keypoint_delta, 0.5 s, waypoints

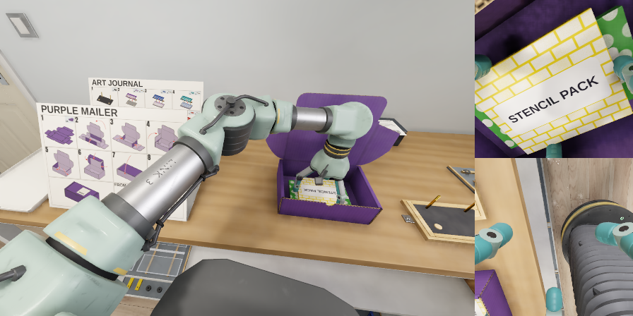R 459 328 110, 0 100 0, -70 0 -72, 85, tips 0 -51 147, 44 25 147, -44 26 146. L 247 448 378, 0 100 0, -99 0 14, 121, tips 0 67 148, 60 -36 147, -60 -34 147. Base. Head 16 40. Camera 477, 0 64 76, 100 0 0

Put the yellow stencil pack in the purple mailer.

R500500500503500504497500497t500500500i500501500m500500500 L500500500487501502514500498t500509499i505497500m495497500 B500500500 E499500
